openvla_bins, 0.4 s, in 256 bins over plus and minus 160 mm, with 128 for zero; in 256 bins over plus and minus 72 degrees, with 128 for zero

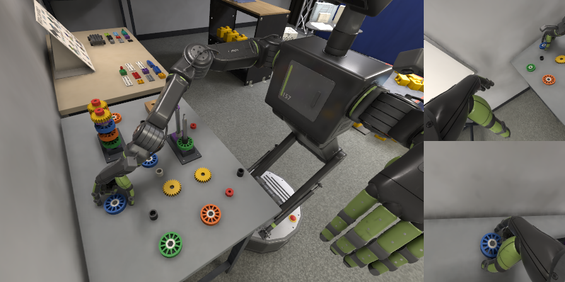R -278 175 572, -4 93 36, -100 -1 -8, 49, tips 15 3 124, 15 90 125, 6 43 74, -10 41 66, -21 39 59. L 203 105 278, -7 70 72, 84 -34 41, 96, tips 15 12 123, 21 -106 124, 4 -106 125, -13 -107 122, -28 -104 102. Base. Camera 565, 7 -70 -71

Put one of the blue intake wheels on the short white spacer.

128 128 128 128 128 128 109 128 133 128 128 124 128 128 128 128 128 128 128 128 128 128 128 128 128 128 128 128 255 128 128 128 128 128 128 128 128 128 128 128 128 128 128 128 128 128 128
